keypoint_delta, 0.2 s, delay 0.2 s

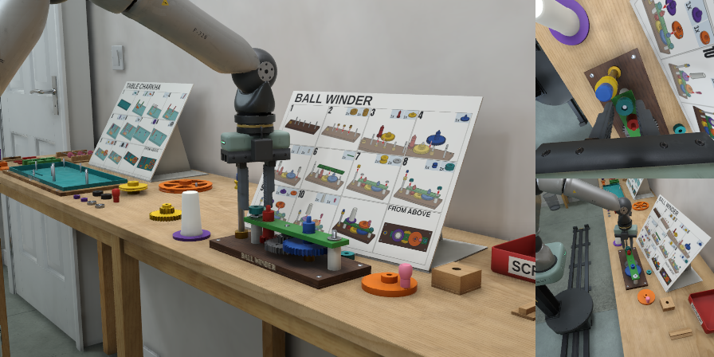R -23 241 1133, 0 100 0, 94 0 33, 32. Base. Camera 328, 0 17 98, 100 1 0

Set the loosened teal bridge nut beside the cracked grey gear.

R499497500507500545497499455
